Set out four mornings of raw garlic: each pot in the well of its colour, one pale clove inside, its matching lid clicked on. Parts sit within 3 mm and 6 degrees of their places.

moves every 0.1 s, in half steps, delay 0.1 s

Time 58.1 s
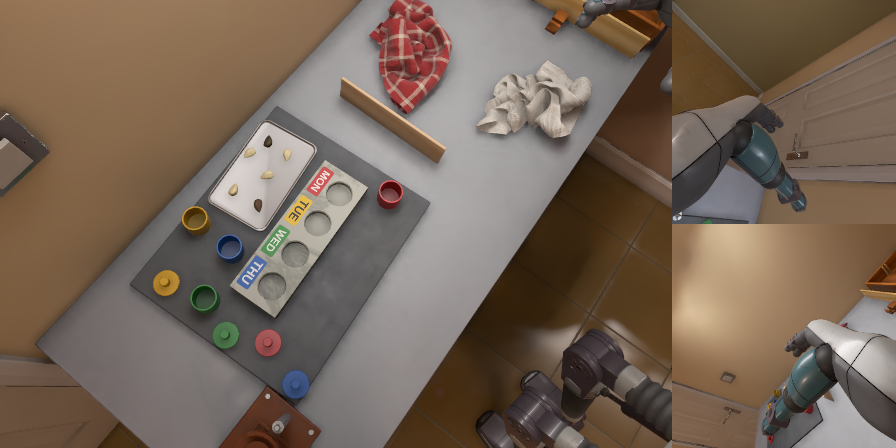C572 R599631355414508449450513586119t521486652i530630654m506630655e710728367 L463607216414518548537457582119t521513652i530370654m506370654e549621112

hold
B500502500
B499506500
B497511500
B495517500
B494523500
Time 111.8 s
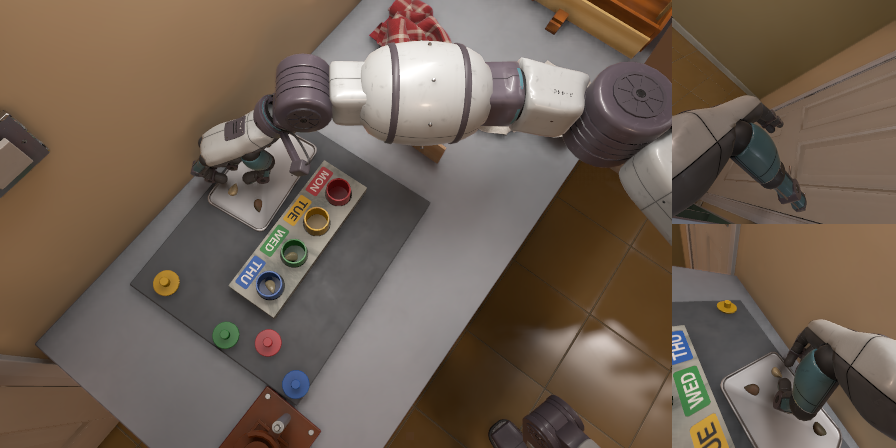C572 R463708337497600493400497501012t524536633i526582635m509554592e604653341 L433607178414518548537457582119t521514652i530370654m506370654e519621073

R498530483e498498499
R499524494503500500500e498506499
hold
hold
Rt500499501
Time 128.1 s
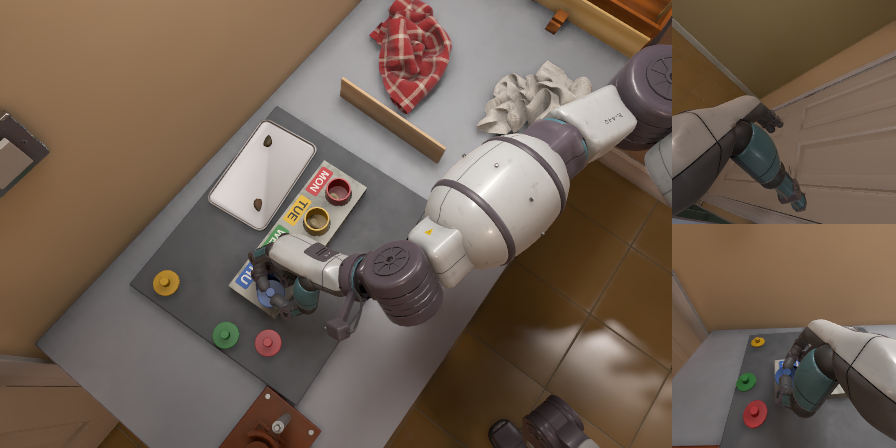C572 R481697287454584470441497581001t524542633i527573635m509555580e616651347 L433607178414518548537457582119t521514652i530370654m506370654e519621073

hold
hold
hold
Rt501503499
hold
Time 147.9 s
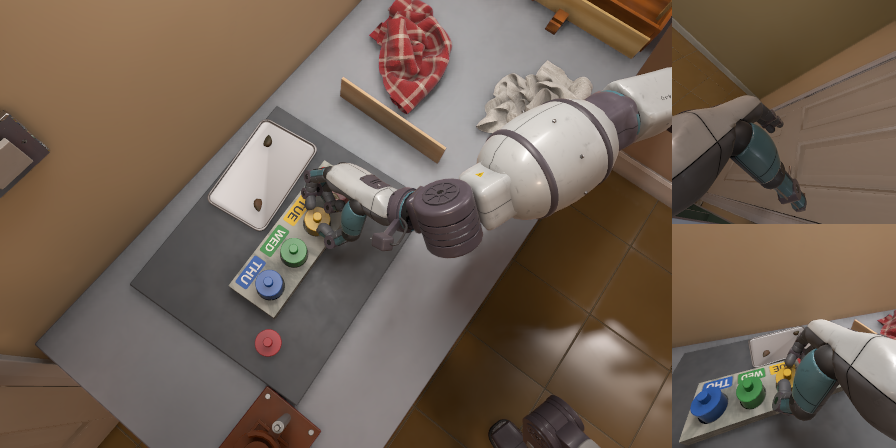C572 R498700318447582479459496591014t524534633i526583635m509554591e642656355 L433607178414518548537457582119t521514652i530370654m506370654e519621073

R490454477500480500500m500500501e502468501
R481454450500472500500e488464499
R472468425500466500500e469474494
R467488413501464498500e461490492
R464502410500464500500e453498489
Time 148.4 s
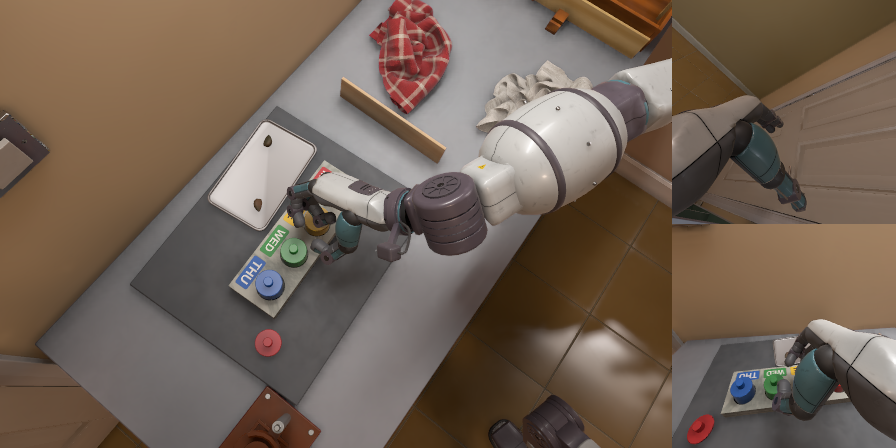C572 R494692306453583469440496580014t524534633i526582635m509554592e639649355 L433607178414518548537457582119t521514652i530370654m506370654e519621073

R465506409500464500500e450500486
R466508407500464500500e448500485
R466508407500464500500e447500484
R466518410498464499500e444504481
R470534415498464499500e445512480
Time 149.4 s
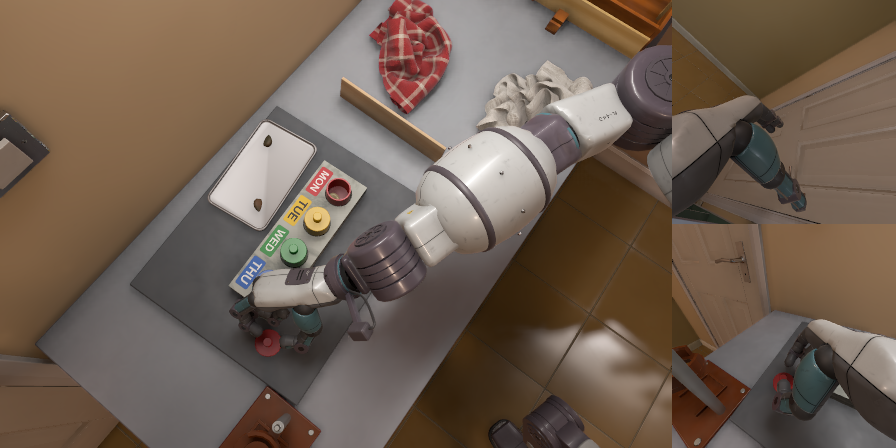C572 R482704269478583450407497536014t524534633i526582635m509554592e617652348 L433607178414518548537457582119t521514652i530370654m506370654e519621073

hold
hold
R495512491t500503500i501497500
R491526485t500505500i501495500
R491536485i501495500
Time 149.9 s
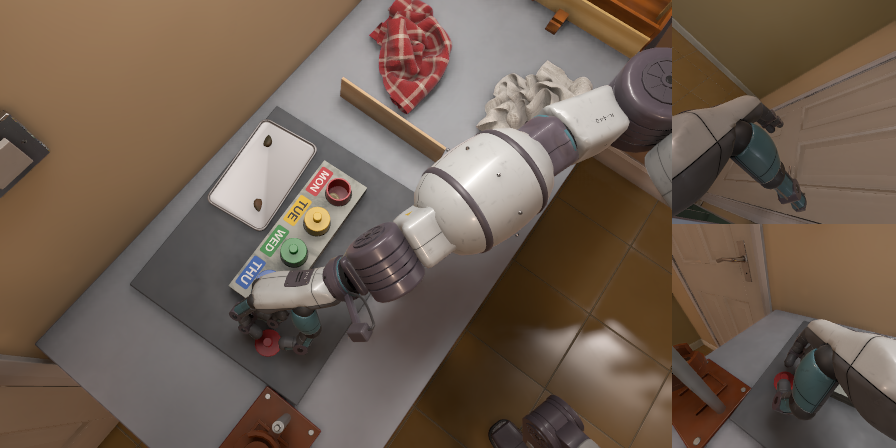C572 R481705268478583449407497536012t524535633i526581635m509554592e616653348 L434607178414518548537457582119t521514652i530370654m506370654e519622073

R495534496i500495500
R500522500i500495500
Rt499501500i500495500
R500502500t499502500i500499500
R498502499501500498500t500504500i500501500
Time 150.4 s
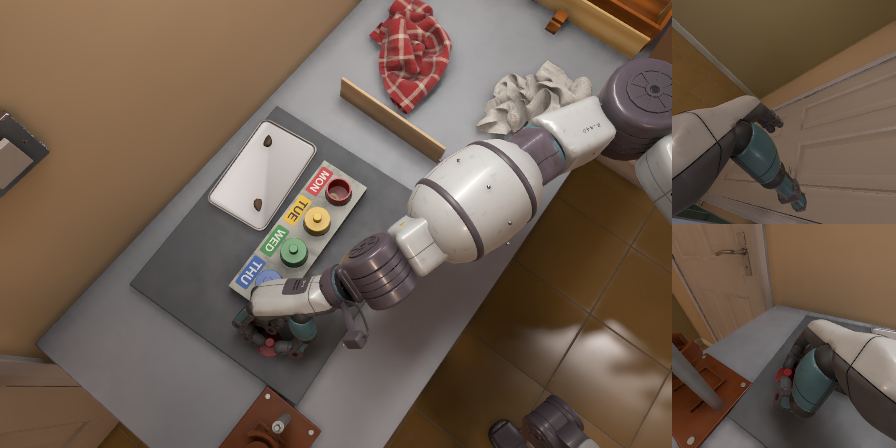C572 R480710267478583449407496536004t524540633i527573636m509554592e614658347 L433607178414518548537457582119t521514652i530370654m506370654e519622074

Rt500504500
Rt499499500i500499499
R500498503500502500500t500502499i501494498m500500499
R502476504500508500500t500506497i501491496m500499496e502484501
R505448509500516500500t501509496i502490496e508474503
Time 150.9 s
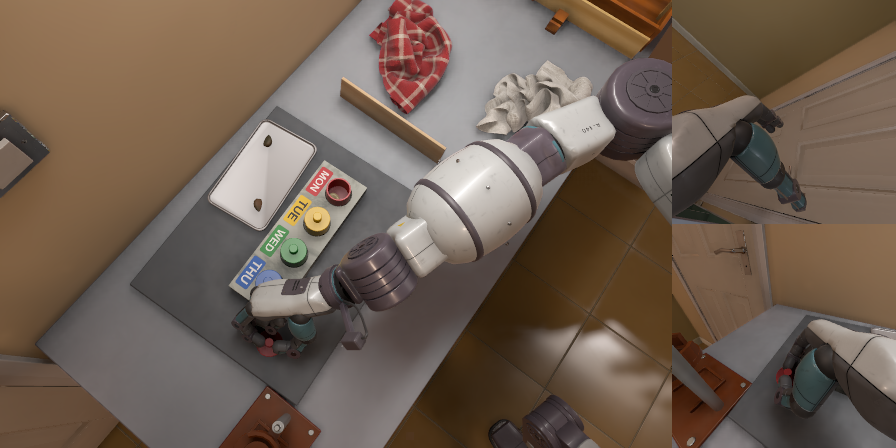C572 R480710267478584450407497537002t524542633i527573635m509554592e614658347 L433607178414518548537457582119t521514652i530370654m506370654e519622073

R515426532502524501500t501508496i501493496m500500496e524466511
R527428557500530500500t501506498i501494497m500500496e544466519
R537448582500534500500t501507497i501493496m500500496e556474523
R543468597500534500500t501508497i502492496m500500496e567484525
R545486604501534498500m500500496e570494524
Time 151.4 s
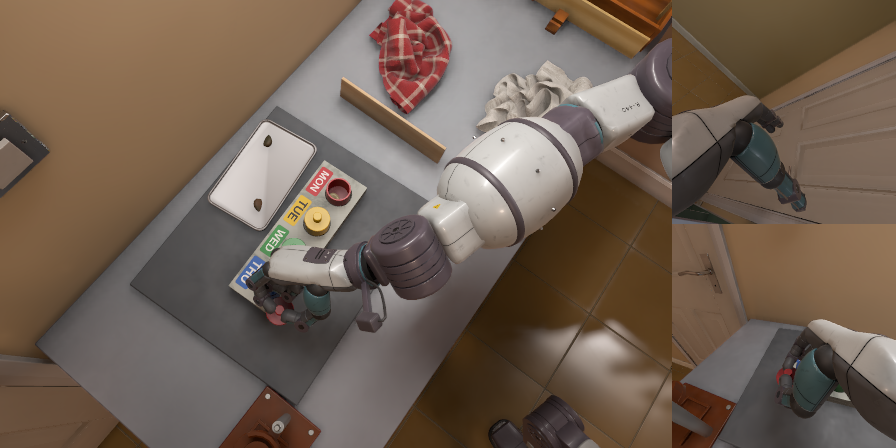C572 R486695280466583457419496558000t524543632i527572635m509554585e622650350 L433607178414518549538457582119t521514652i530370654m506370654e520621073

R545486604501534498500t501509497i502490496m500500496e568492520
R545490604501534498500e563494517
R545488604500534500500i501490495m500501498e564494515
R545488604500534500500e561494513
R545490604501534498500m500502498e554492509
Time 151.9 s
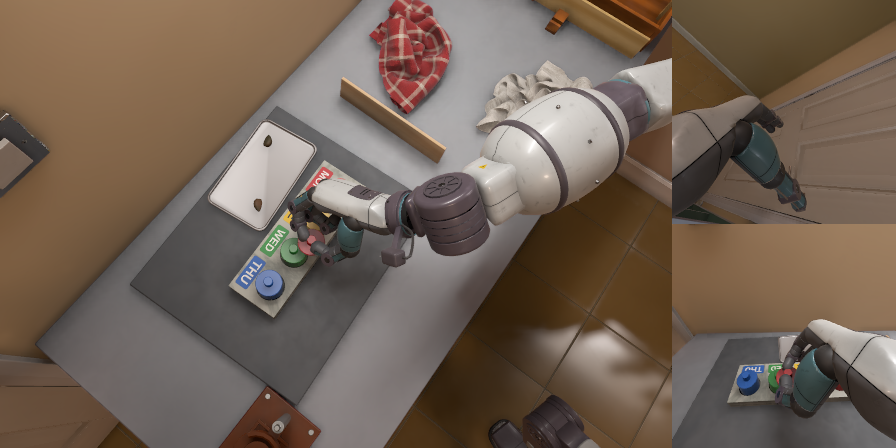C572 R497691308454583469440497580000t524543632i527572636m509554580e640649355 L433607178414518549538457582119t521514652i530370654m506370654e519621073

R545500601501534498500e552498508
R542514596501534498500e542506505
R530534569501528498500e528516504
R516546538501520498500e503522500
R506536512501512498500
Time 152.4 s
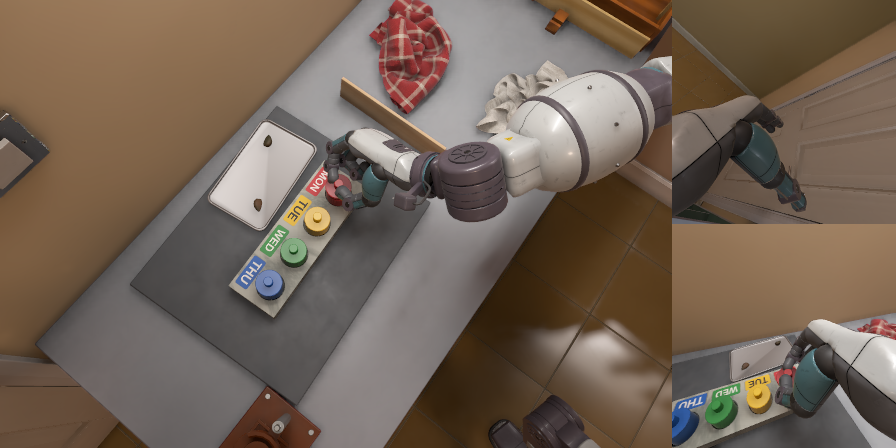C572 R507694331448583482464497593001t524543632i527572636m509556578e652650357 L434607178414518549537457582119t521514652i530370654m506370654e519621073

Rt501506498i501494497
R498500499
Rt502504499i501496498
R500502500
R500504500
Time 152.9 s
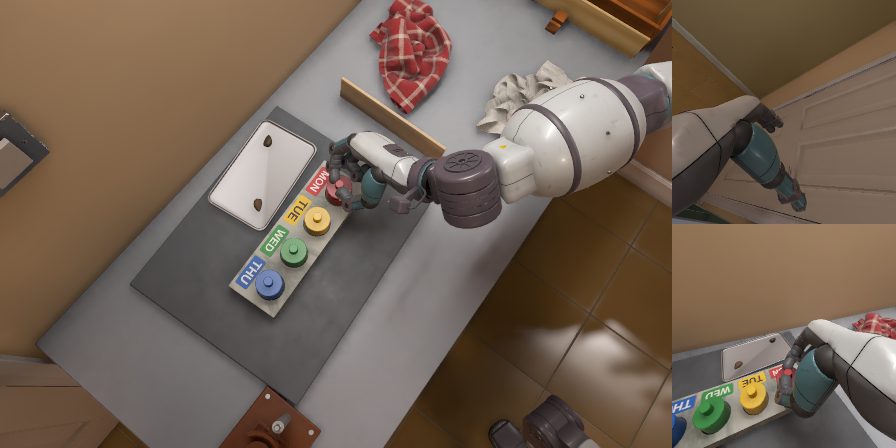C572 R507697331447584485467497594002t524542633i527572636m509556578e652652357 L433607178414518548537457582119t521514652i530370654m506370654e519621073

R499508502
R499516502
R500526500
R500532500
R500534500e500514500
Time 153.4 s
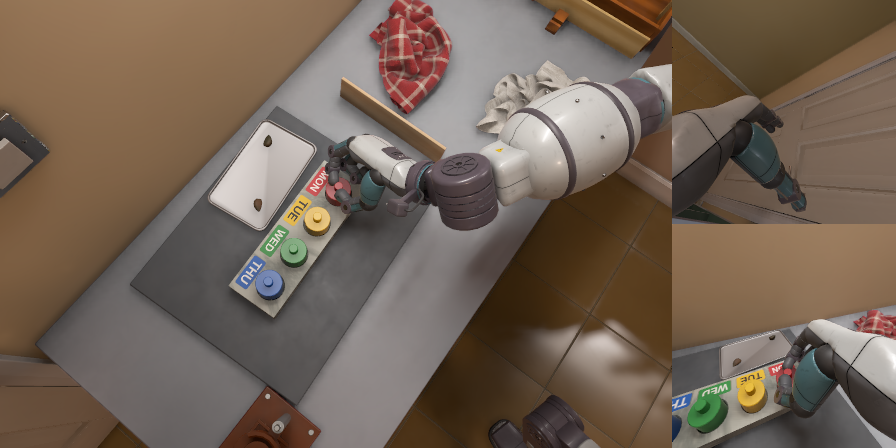C572 R507701332447584485467496594002t525542632i527572635m509556578e652654357 L433607178414518548537457582119t521514652i530370654m506370654e519621073

R500546500t500505499i501494498
R500554500t499506498i501493497
R498554499t498506499i501492497
Rt498507499i501491497
Rt498508499i501489497
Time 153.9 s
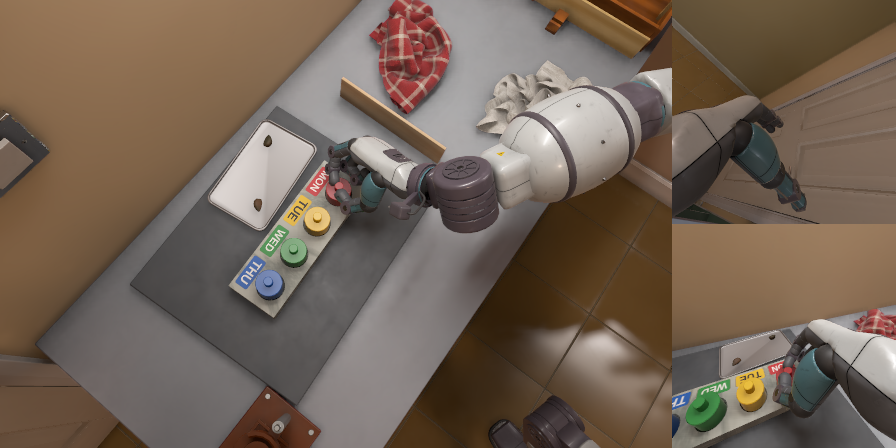C572 R507701332446583486467495594001t527544630i528573634m509556578e652656357 L434607177414517548537457582119t521514652i530370654m506370654e519621073

hold
R497550500
R497534500
R497518500
R497502500e496492499
R498488499e502484501
R498486499t499509497
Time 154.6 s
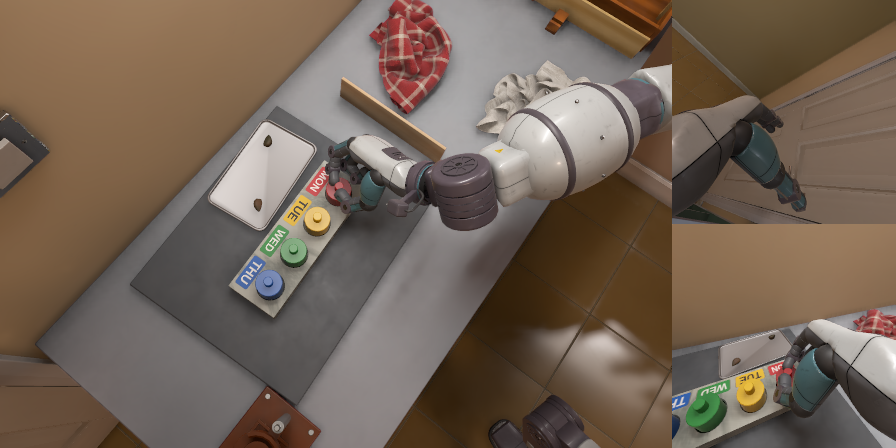C572 R507701332448584485467497594001t526543632i527572635m509556578e652655357 L433607178414518548537457582119t521514652i530370654m506370654e519621073

Rt501508497i501492496
Rt501505498i501495497
Rt501504499i501496498
hold
hold
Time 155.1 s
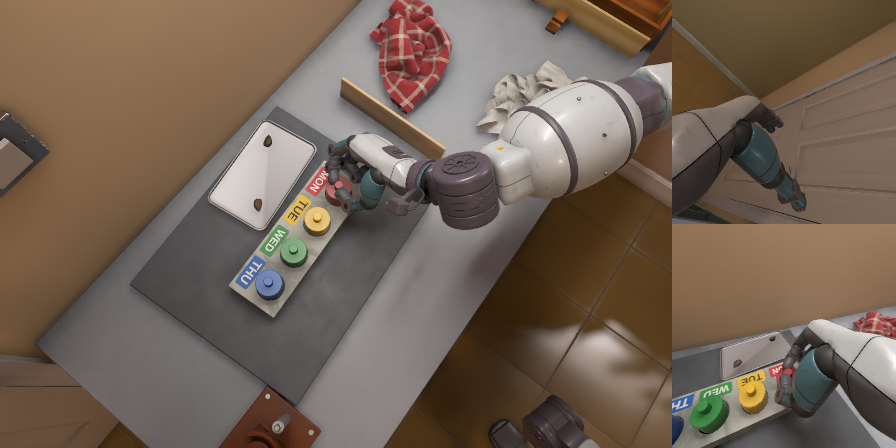C572 R507699332447584485467497594001t525543633i527572636m509556578e651653357 L433607178414518548537457582119t521514652i530370654m506370654e519621073

hold
R502506501t501503499i500496498
R500510503t500501499i500498499
Rt500499500i500501500
R500504500
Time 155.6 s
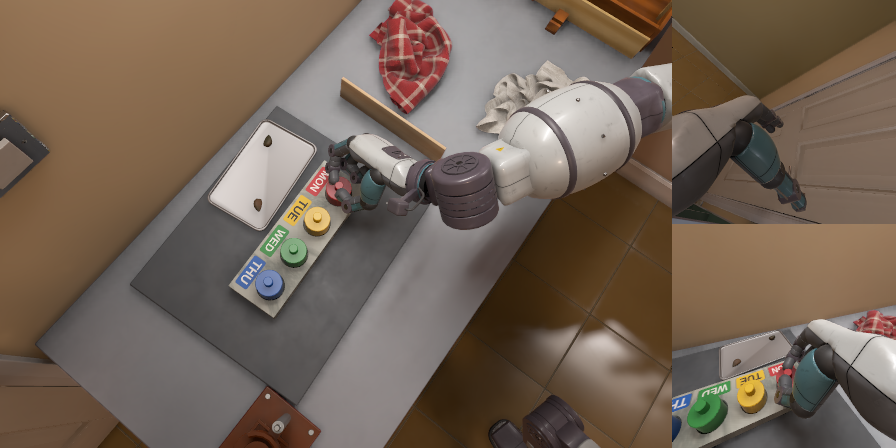C572 R507700332447584485467497594002t525542633i527573636m509556578e652654357 L433607178414518548537457582119t521514652i530370654m506370654e519621073

Rt500499500i500501500
Rt500499500i500501500
Rt500497500i500503500
Rt500492501i499508499m500499504
Rt500490501i499508499m500499507
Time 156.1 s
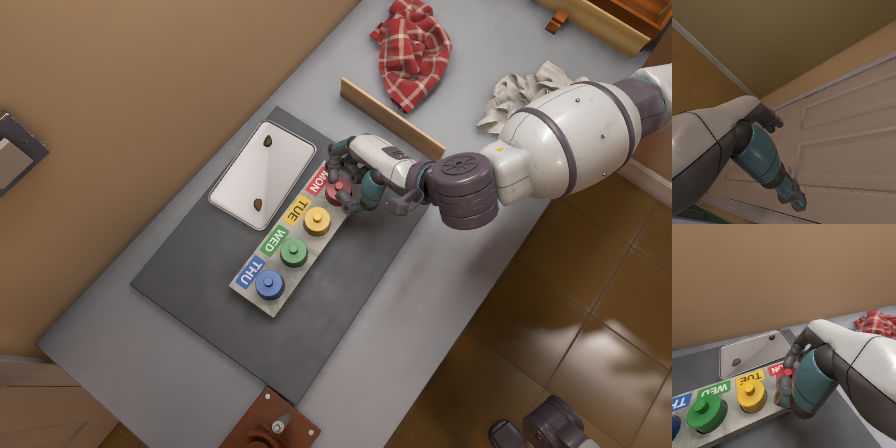C572 R507700332447584485467497594006t525540632i527576636m509556578e652654357 L433607178414518548537457582119t521514652i530370654m506370654e519621073

Rt500491501m500500507
R500498500t499493500i499502500m500500508
R500478500t499492500i499504500m500500507
R501454498t499492500i499507500m500499505e500474500
R513428490t500494502i499509500m500499503e512458501
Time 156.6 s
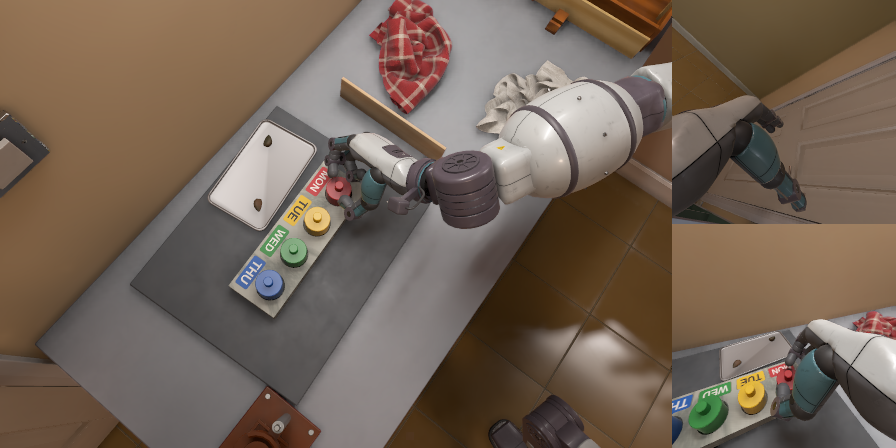C572 R507698332447584485467497594024t524526633i525585635m509555591e652654357 L433607178414518548537457582119t521514652i530370654m506370654e519621073

R529414479t499494508i498510506e522450502
R550422465t498495511i498509510m500500501e530456501
R564438454t497497506i498505508e542466502
R574450448e547472501
R575456447t498500500e546474500
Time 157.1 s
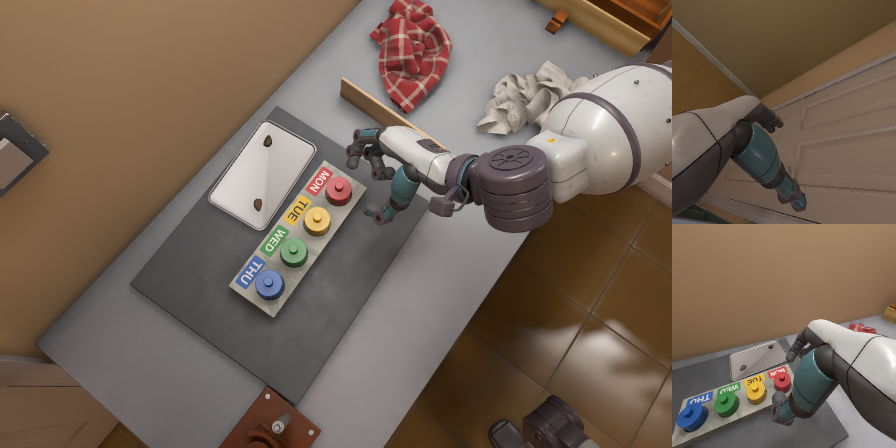C572 R518680324447583485467496594038t521518643i522598645m509554593e658643357 L433607178414518549537457582119t521514652i530370654m506370654e519621073

R563468455t500499501e538478500
R546476467t502499501e528484499
R524488483e516488500
Rt501500500e507494501
hold
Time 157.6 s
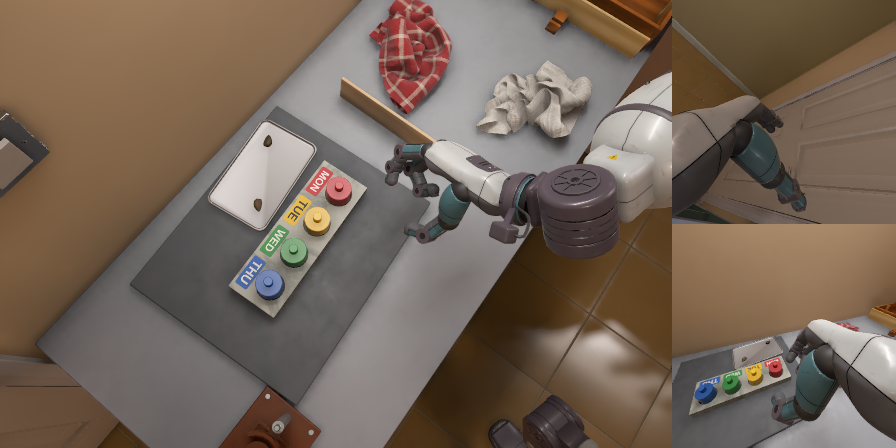C572 R531673315447583485467496594038t522518644i522598645m509554593e666638357 L433607178414518548537457582119t521514652i530370654m506370654e519621073

hold
hold
hold
hold
hold
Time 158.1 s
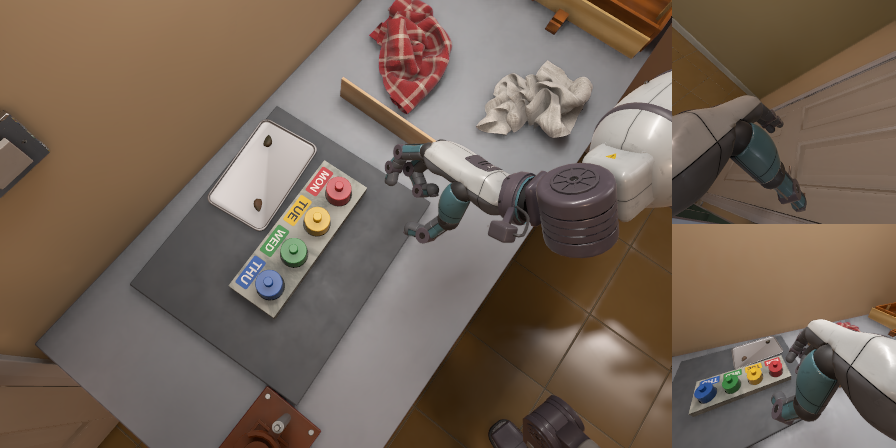C572 R530673315447584485467497594038t522518644i522598645m509554593e666638357 L433607178414518548537457582119t521514652i530370654m506370654e519621073

hold
hold
hold
hold
hold
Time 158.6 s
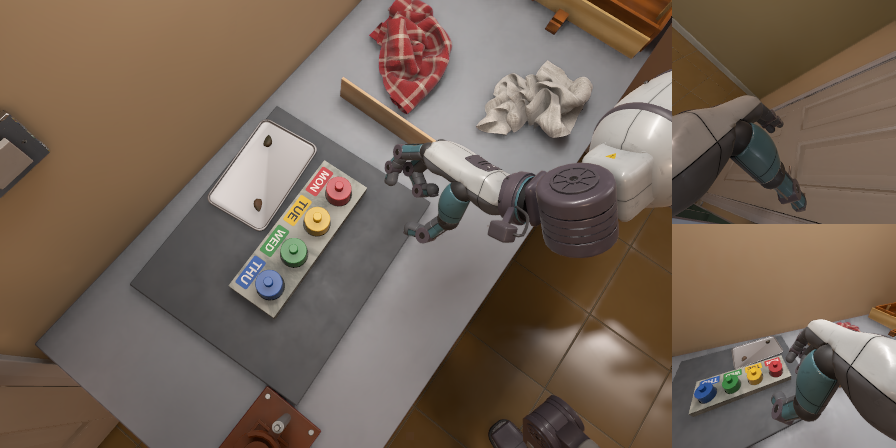C572 R530673315447584485467497594038t522518644i522598645m509554593e666638357 L433607178414518548537457582119t521514652i530370654m506370654e519621073

done
